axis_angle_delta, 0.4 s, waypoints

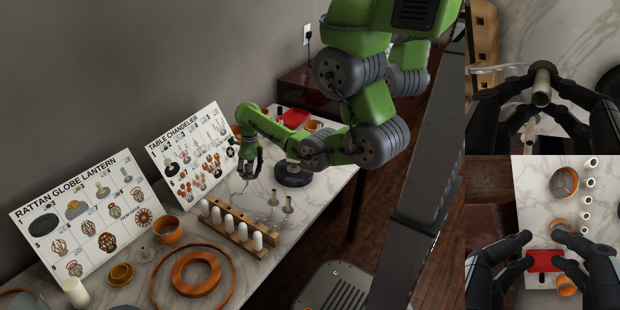R 393 -510 328, 0 0 -100, 0 100 0, 22, tips 18 -19 147, 18 19 147, -18 19 147, -18 -19 147. L 431 122 143, 1 0 -100, 11 -99 0, 13, tips 18 14 146, 18 -15 147, -18 -5 145, -18 5 145. Base. Camera -187 847 923, 57 -58 -58, -75 -65 -8

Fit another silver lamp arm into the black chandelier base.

right position: 0.0 0.0 0.0; rotation: -0.82 0.57 0.04 0.1; gripper: 2.2; thumb: 0.0 0.0 0.0; index: 0.0 0.0 0.0; middle: 0.0 0.0 0.0; ring: 0.0 0.0 0.0
left position: 2.0 -4.3 2.8; rotation: 0.00 0.00 1.00 31.9; gripper: 0.0; thumb: 0.0 -1.4 -0.7; index: 0.0 2.4 -1.2; middle: 0.0 1.9 -1.1; ring: 0.0 -1.9 -1.1
base: 0.0 0.0 0.0
